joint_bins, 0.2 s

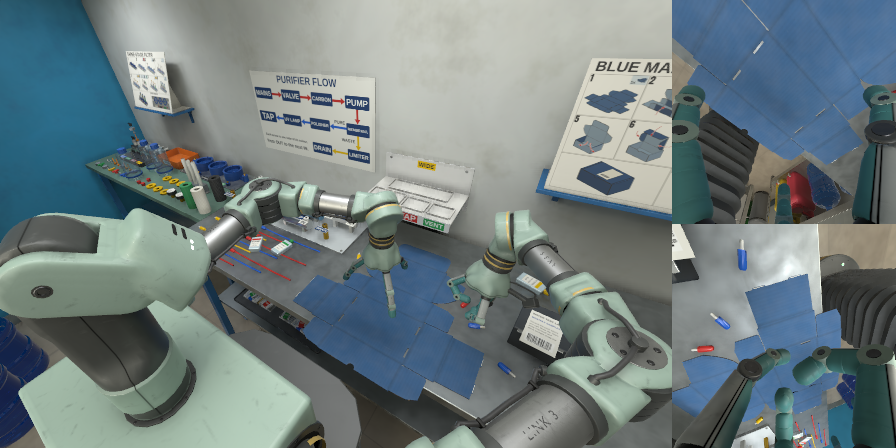R joints 90 35 -91 75 -114 114 47, 546 -215 161, -21 14 -97, -69 68 25, 9, tips 0 0 147, 17 9 108, -17 10 108. L joints 93 12 -92 87 -121 107 25, 512 3 169, 0 0 -100, 97 -26 0, 142, tips 0 96 139, 83 -48 140, -83 -48 140. Torso joints 393. Base. Camera 22 -254 784, 63 50 -59, 57 -82 -8

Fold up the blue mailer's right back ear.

128 128 128 128 128 128 128 18 128 128 128 128 128 128 128 128 128 108 127 125 119 116 114 152 255 128 128 128 128 128 128 128 128 128 128 128 128 128
